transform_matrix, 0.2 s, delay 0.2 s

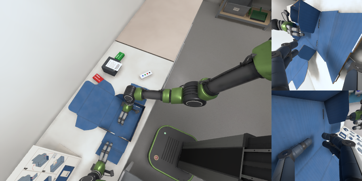R 512 28 32, 2 82 -57, -2 57 82, 25, tips 0 -21 145, 12 21 146, -12 21 146. L 502 216 61, 13 -86 -50, -1 50 -87, 93, tips 0 56 146, 12 -54 147, -12 -54 146. Base. Camera 323 132 903, 21 -37 -91, -90 -43 -4
right matrix: -1.000 -0.017 0.022 0.512 0.009 0.566 0.824 0.028 -0.027 0.824 -0.566 0.032; gripper: 0.025; thumb: 0.000 -0.021 0.145; index: 0.012 0.021 0.146; middle: -0.012 0.021 0.146
left matrix: -0.991 -0.011 0.133 0.502 -0.120 0.502 -0.857 0.216 -0.057 -0.865 -0.498 0.061; gripper: 0.093; thumb: 0.000 0.056 0.146; index: 0.012 -0.054 0.147; middle: -0.012 -0.054 0.146
base: 0.000 0.000 0.000

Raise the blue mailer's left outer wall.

right matrix: -1.000 -0.010 0.016 0.508 0.007 0.562 0.827 0.027 -0.017 0.827 -0.562 0.021; gripper: 0.059; thumb: 0.000 -0.055 0.147; middle: -0.012 0.020 0.146
left matrix: -0.991 -0.019 0.134 0.482 -0.126 0.499 -0.858 0.194 -0.051 -0.867 -0.496 0.061; index: 0.012 -0.054 0.146
